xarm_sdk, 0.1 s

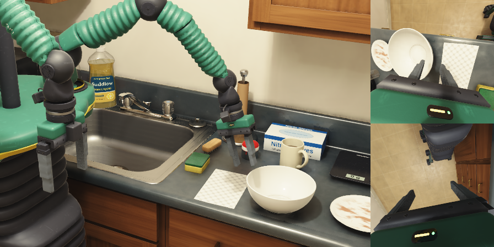R 347 -157 1193, 0 0 -100, 0 100 0, 110. L 596 376 1046, 32 -2 -95, -94 7 -32, 47. Base. Camera 1058 -958 1782, -41 82 -40, 89 46 2
right.set_servo_cartesian([346.8, -157.0, 1193.1, -180.0, -0.1, -180.0])
right.set_gripper_position(850)
left.set_servo_cartesian([596.0, 376.3, 1046.0, -161.2, 0.1, -94.2])
left.set_gripper_position(365)
base.move(0.0, 0.0, 0.0)

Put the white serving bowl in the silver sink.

right.set_servo_cartesian([347.3, -156.7, 1193.0, -180.0, -0.1, -180.0])
left.set_servo_cartesian([602.1, 386.4, 1023.2, -161.2, 0.1, -94.2])
base.move(-0.1, 0.0, 0.0)
